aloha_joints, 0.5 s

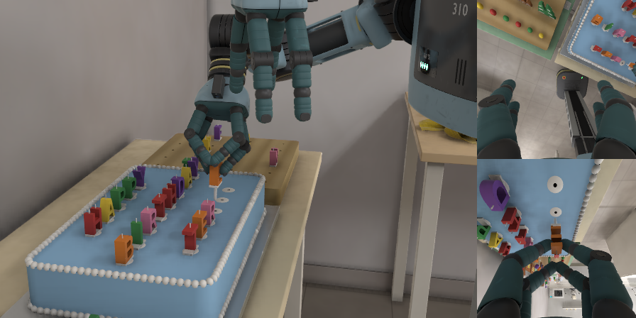R joints 54 45 -56 118 -108 71 86, 463 -42 1021, 24 54 -81, -92 40 0, 7, tips 19 -12 130, 19 12 131, -19 5 128, -19 -5 128. L joints 130 50 -109 100 -64 98 -42, 452 225 1185, 0 0 -100, 0 -100 0, 112, tips 19 66 131, 19 -66 131, -19 -66 131, -19 66 131. Torso joints 746. Base. Camera 603 815 1314, -19 -93 -31, -98 20 1
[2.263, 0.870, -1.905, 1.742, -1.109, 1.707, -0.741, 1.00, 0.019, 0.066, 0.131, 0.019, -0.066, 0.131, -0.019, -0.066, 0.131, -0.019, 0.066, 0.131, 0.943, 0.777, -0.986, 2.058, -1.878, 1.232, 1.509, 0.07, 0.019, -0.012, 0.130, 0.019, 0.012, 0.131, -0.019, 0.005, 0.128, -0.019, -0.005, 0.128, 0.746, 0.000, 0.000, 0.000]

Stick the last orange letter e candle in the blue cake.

[2.263, 0.870, -1.905, 1.742, -1.109, 1.707, -0.741, 1.00, 0.019, 0.066, 0.131, 0.019, -0.066, 0.131, -0.019, -0.066, 0.131, -0.019, 0.066, 0.131, 0.899, 0.774, -1.014, 2.042, -1.924, 1.186, 1.493, 0.00, 0.019, 0.007, 0.120, 0.018, -0.020, 0.110, -0.019, -0.018, 0.112, -0.019, 0.018, 0.113, 0.746, 0.000, 0.000, 0.000]
